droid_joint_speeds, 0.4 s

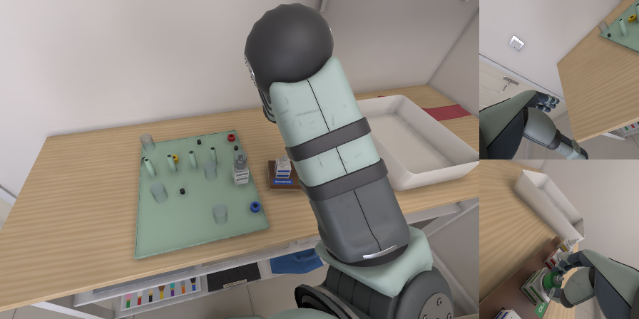R joints 136 -2 -28 111 19 -35 91, 375 -462 99, 0 0 -100, -55 -84 0, 20, tips 7 23 104, 20 55 105, 6 57 105, -8 34 51. L joints 158 -8 -42 124 -39 -5 -15, 458 327 203, 0 0 -100, -100 0 0, 81, tips 13 10 103, 18 -89 104, 3 -89 105, -11 -90 102. Torso joints 667. Base. Head -33 48. Camera 120 -42 598, 56 -36 -75, -54 -84 0

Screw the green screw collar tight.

[-0.08, 0.16, 0.05, -0.29, 0.12, -0.51, 0.39, 0.94, 0.008, 0.000, -0.003, 0.000, 0.000, 0.000, 0.000, 0.000, 0.000, 0.000, 0.003, -0.005, 0.00, 0.00, 0.00, 0.00, 0.00, 0.00, 0.00, 0.00, 0.000, 0.000, 0.000, 0.000, 0.000, 0.000, 0.000, 0.000, 0.000, 0.000, 0.000, 0.000, 0.000, 0.000, 0.000, 0.000, 0.00, 0.00]
